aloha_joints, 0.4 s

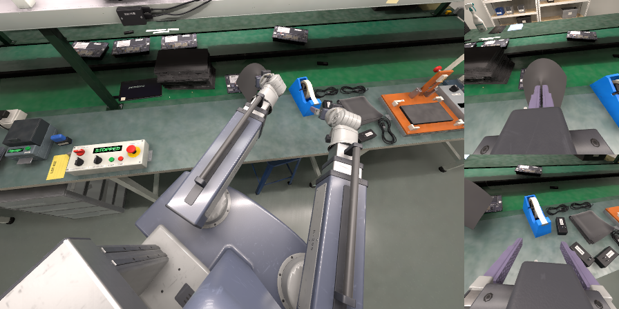R joints -18 27 32 8 -41 -11, 652 48 188, 69 32 -64, 42 -91 0, 80. L joints 7 15 22 -43 -49 55, 625 364 210, 59 59 -55, 71 -71 0, 3. Torso joints 612. Camera 10 39 782, 35 28 -89, 62 -79 0
[0.123, 0.015, 0.022, -0.752, -0.850, 0.954, 0.04, -0.311, 0.027, 0.032, 0.148, -0.709, -0.192, 1.00, 0.612]

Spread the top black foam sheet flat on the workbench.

[0.082, 0.010, 0.017, -0.508, -1.051, 0.836, 0.00, -0.311, 0.027, 0.032, 0.149, -0.709, -0.193, 1.00, 0.612]
